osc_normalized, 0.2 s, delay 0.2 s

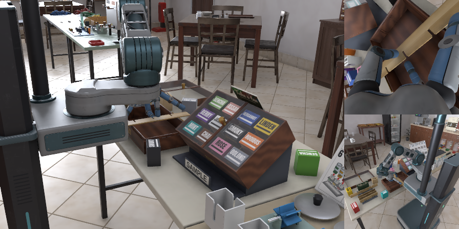R 349 156 66, 0 -71 -71, 0 71 -71, 28, tips 0 -23 157, 124 0 138, 0 23 157, -124 0 138. Base. Camera -165 -1065 594, 40 84 -37, 90 -43 1

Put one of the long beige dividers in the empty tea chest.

[-0.002, -0.048, -0.001, 0.000, 0.000, 0.000, 0.65, 0.000, 0.000, 0.000, 0.000, 0.000, 0.000, 0.000, 0.000, 0.000, 0.000, 0.000, 0.000, 0.000, 0.000, 0.000]
